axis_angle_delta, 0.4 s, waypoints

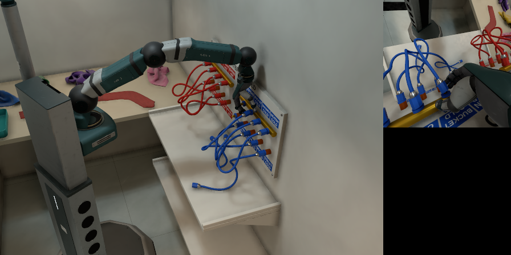R 547 -459 1119, 5 -62 -78, -1 78 -62, 43, tips 14 18 125, 21 76 125, 4 76 125. Base. Camera -603 -1246 2046, 58 56 -59, 70 -72 0

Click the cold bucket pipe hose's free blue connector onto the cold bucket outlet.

position: -1.5 0.6 -0.5; rotation: -0.61 -0.71 0.34 6.2; gripper: 3.4; thumb: 0.1 0.5 0.0; index: 0.0 -0.4 0.0; middle: 0.1 -0.4 0.0
base: 0.0 0.0 0.0
